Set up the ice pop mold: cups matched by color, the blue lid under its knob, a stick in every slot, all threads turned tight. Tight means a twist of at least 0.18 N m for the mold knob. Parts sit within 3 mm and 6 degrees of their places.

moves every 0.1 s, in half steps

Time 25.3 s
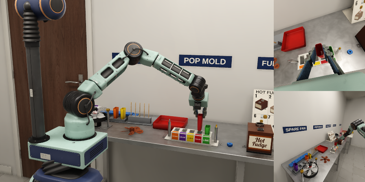C512 R590615625524573564593501464027e494526588

hold
hold
R500500500
R500502500
R500508500
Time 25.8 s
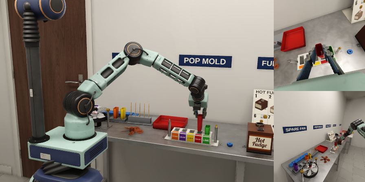C512 R590615625524573564593501464027e494526588

R500518500
R500530500
R500538500
R500546500
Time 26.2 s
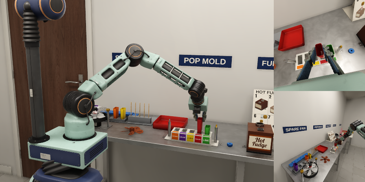C512 R590621625524573564593501464027e496528589

R500550500
R500542500
R500528500
R499514498
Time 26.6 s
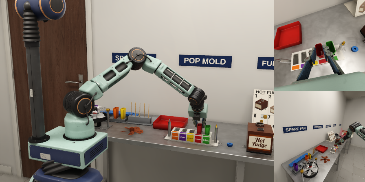C512 R590630625524573564593501464027e499533589

hold
hold
hold
R500502500500500500504
hold
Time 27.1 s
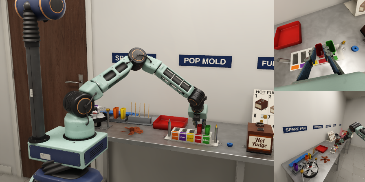C512 R590631625524573564593501464027e499533589

hold
hold
R500496500
R498478501
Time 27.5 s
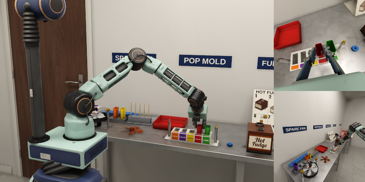C512 R590631624524573564593501464031e499533589

R494460505
R473458520
R449470539498498501503
R430476556
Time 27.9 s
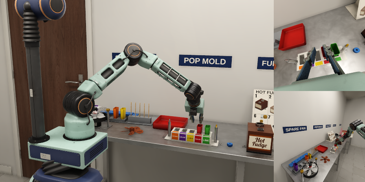C512 R584623629524573564593501464034e492526591

R422478559
R418480560
R418482560500500500505
R419484562
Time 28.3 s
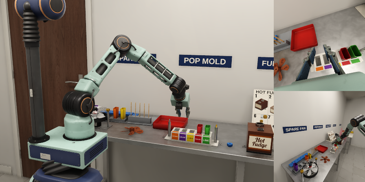C512 R567618642524573563593500464039e478516594

R418484565500498500500e437470512
R420484561e439474508
R417484563e440474502
R417484563
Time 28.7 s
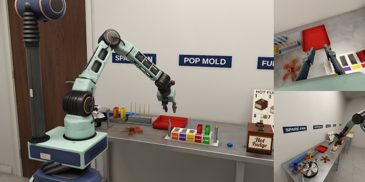C512 R549615656524573564594500465039e464509595

R417486563498498501503
R417488563
R420488561501498502500
R416492558501498502500
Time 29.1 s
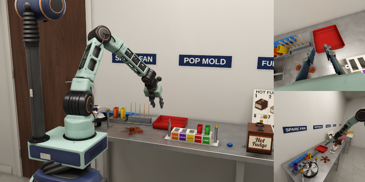C512 R531612670523574564594500466039e453505594

R412498556500496500500
R408500554
R410500553
R413502554e459500505
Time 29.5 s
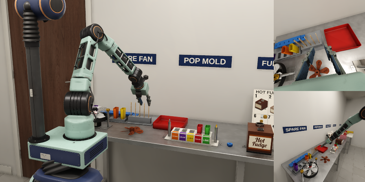C512 R511611682522574564594500467042e444503593

R412506556500498500500e458506511
R416512559
R420514561500498500500
R426520564
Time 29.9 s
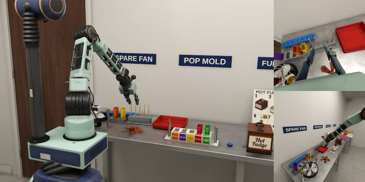C512 R492614695522574564595500468042e436505596

R429528569498498501500
R435532570
R446534564500498500500
R458528551
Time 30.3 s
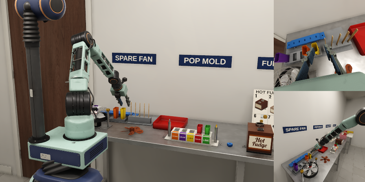C512 R478621709521575563595500469042e430513605

R476520535
R489510518
hold
hold
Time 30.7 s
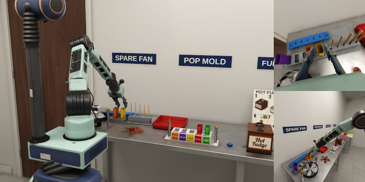C512 R474624714521574563595500469042e428516609

hold
R504512512501498502500
R507526522
R507536520e503528525
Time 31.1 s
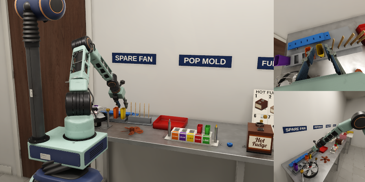C512 R475627716520574564595501470042e430519611

R501532509e499522518
R501518502e500510510
Re500502503
hold
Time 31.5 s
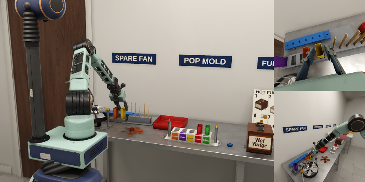C512 R476631717520574564595501470042e430522614

hold
R498500501500500500482
hold
R500500500
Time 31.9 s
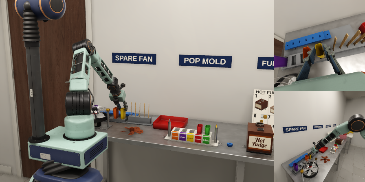C512 R476631717520574564595501470029e430522614

hold
hold
hold
R500478500
R502456496
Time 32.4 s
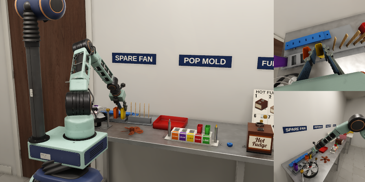C512 R476630718520574564595501470027e430521613

R510444476
R516448454
R532450435500502500500
R544456421
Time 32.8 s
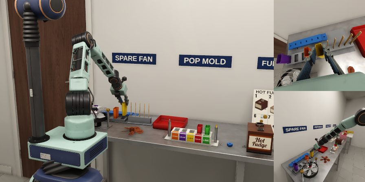C512 R480618708520574564595501470027e432511603

R552464418
R557470419
R564476421
R573480424
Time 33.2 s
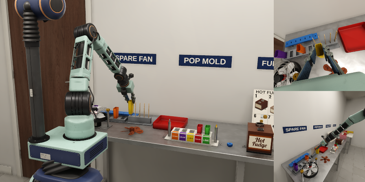C512 R490611693520574564595501470027e438501591

R579486432500502500500
R586492438
R590496444497502500500
R592498450
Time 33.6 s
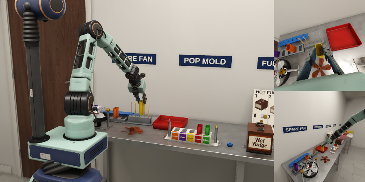C512 R511608677521574564595501469027e445499587

R593500454
R597502456500502500500
R599504460
R598504461
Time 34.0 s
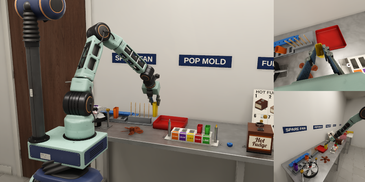C512 R532608667521574563595501468027e455503590

R597502459502502499500
R594500456
R588500448500504500500
R583502437
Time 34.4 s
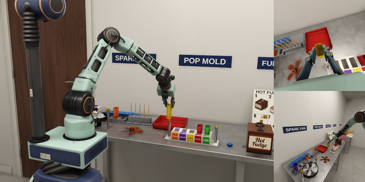C512 R553608657522574563594501466027e467508591

R575502430
R575504426500502497500
R572508423
R571508424500502500500
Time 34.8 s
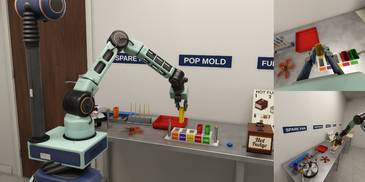C512 R567609643523574563594500466027e478512589

R563510430
R552512442500502500500e541526492
R530522466
R509528489
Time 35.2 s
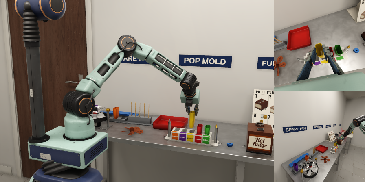C512 R580613629523574563594501465027e487517587

R502520499
hold
hold
hold
hold
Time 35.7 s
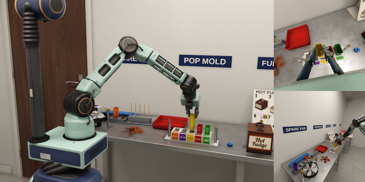C512 R580615628523574563593501464027e488518587

R500508500
R498516501
R498528501
R500538500
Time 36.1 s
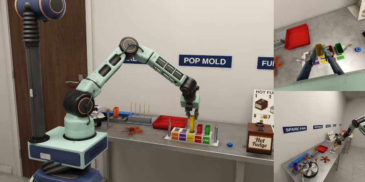C512 R580619629523574563593501464027e489520587

R502548499
R500550500
R500540500
R499528498
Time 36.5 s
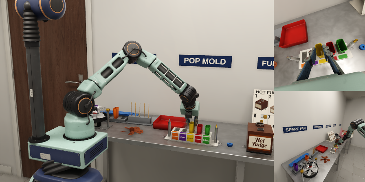C512 R580629629523574563593501464027e493525589

R499514498
hold
hold
R500500500500500500504
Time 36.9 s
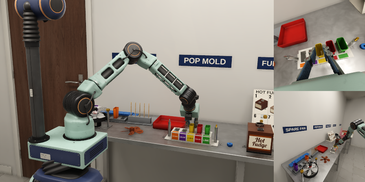C512 R580631628523574563593501464027e493525589

hold
hold
hold
R500488503
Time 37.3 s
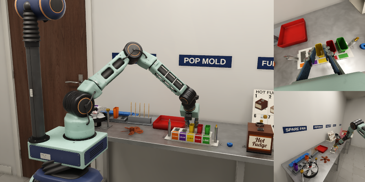C512 R580631628523574563593501464031e494525589

R498468504
R481456514500498500500
R455460533
R434464553500498500503
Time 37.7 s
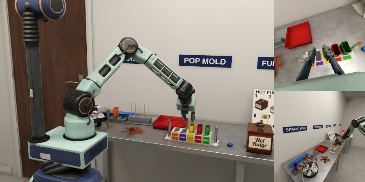C512 R574622634523574563594501465031e488519589

R423466561
R420468563500498500504
R417468566
R418472565
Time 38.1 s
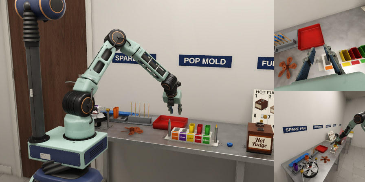C512 R556615648523574563594500466037e473510590

R415476567
R415480570500500500505e438476503
R416484568
R417486566498498501500
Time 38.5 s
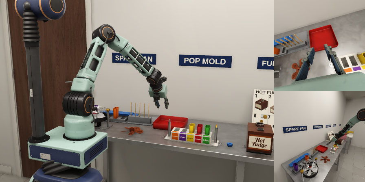C512 R539611661523574563594500466042e460504590

R415488567
R415492570
R415494570
R416492568
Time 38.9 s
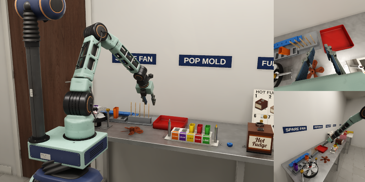C512 R518609678522575563594500466042e450502590

R418490567503498500500
R415490570
R418490567
R415488570
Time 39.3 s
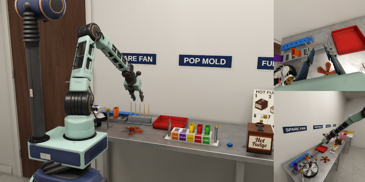C512 R500606693522574564594501467042e442502592

R415486567
R416488564
R412492562500498500500
R409496562
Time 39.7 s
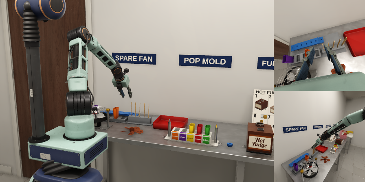C512 R480604707521574564595500468042e428506597

R408502557
R406510551
R404516548
R405522542
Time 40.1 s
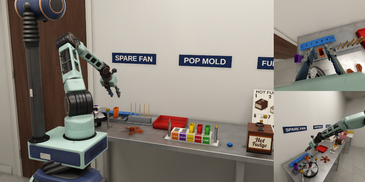C512 R460607718521574564595500468042e412514602

R401528540
R400534536
R405538532502498499500
R405542530
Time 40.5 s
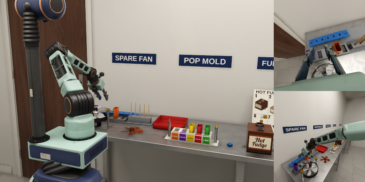C512 R440613725521574564595500469042e396526605

R412542525500498500500
R424542521
R451534514
R470524507501498502500
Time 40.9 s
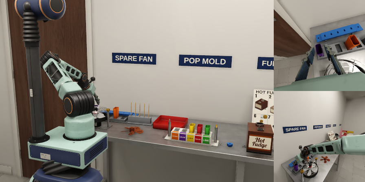C512 R424623730521574564595500469042e386538607

R490508503
hold
hold
R504514512500502500500
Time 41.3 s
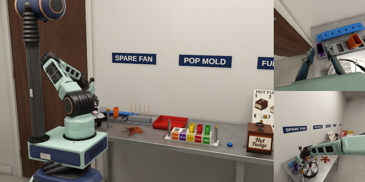C512 R423624730520574565595500470042e386538607

R509528523
R507536520
R503532508
R500520500
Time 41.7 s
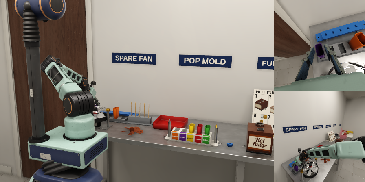C512 R424631733521574564595500469042e387544611

hold
hold
R500498500500500500482
hold
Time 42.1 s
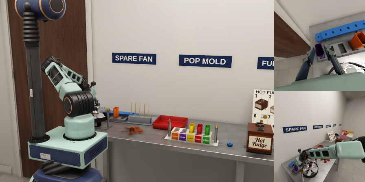C512 R424631733521574564595500469036e387544611

hold
hold
hold
hold
R498480501
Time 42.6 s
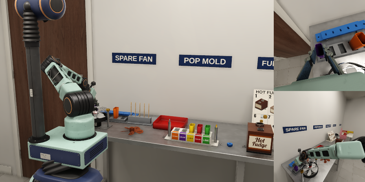C512 R424631733521574564595500469027e387544611

R503456500
R522436496
R543428491500502500500
R564428486
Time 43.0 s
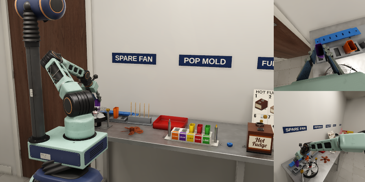C512 R430617732521574564595500468027e389538608

R575434480
R584442476
R586448469
R588458461
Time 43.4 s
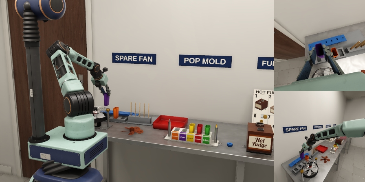C512 R448604726521574564595500468027e398525606

R587464454500502500500
R582476445
R580484439
R580494434
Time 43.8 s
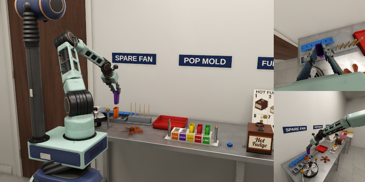C512 R467599714522573564595501468027e411512600

R579500432499502498500
R580504429
R577508432
R580510434
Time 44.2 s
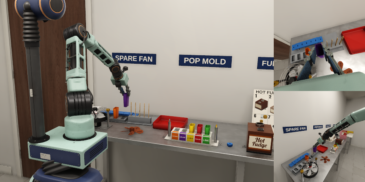C512 R484600699523573564594500467027e425503592

R583510437
R585510440498500501500
R590512444
R589512450
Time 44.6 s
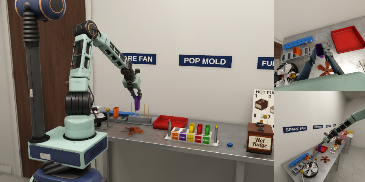C512 R503603686522574564594500467027e438499588

R591508451
R592508453500502500500
R593508454
R593508454
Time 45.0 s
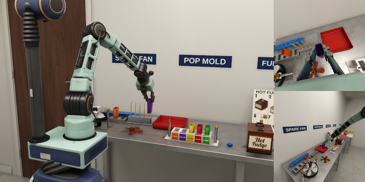C512 R524604676522574564594501466027e448501589

R593506452
R592506450
R592508446499502498500
R583508444
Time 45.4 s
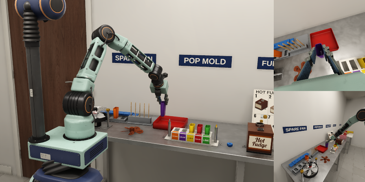C512 R541606666523574563594500466027e459505591

R581508438
R577510432
R573512424502502499500
R565510420e546518491
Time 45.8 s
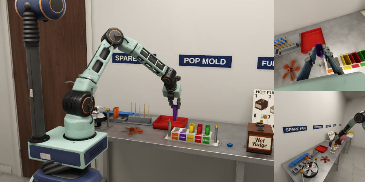C512 R560608649523574564594500465027e470508590

R559512418
R548514423
R538516430
R521522460
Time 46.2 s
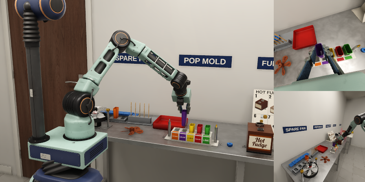C512 R570612633524573564594500465027e479512587

R505528486498502501500
R500520500
hold
R500500500
hold
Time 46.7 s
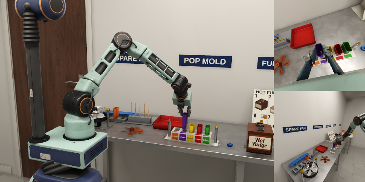C512 R570615632524574563593501464027e481513587

R498502501
R498508501
R498518501
R500530500
